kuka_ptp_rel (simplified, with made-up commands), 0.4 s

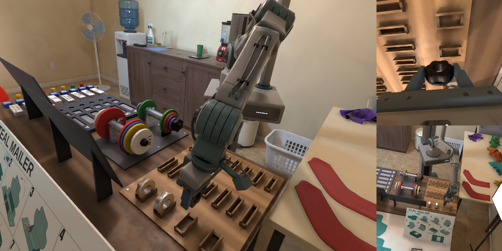R joints -12 63 -29 66 18 63 -76, 683 -63 84, -13 -15 -98, 89 -45 -5, 57. Torso joints 560. Base. Camera 1056 -20 471, -87 -16 -47, -22 97 7

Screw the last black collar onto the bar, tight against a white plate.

PTP_REL {A1 5.20, A2 -7.65, A3 1.00, A4 14.49, A5 -1.09, A6 -5.76, A7 -9.06}
GRIP(47.1)
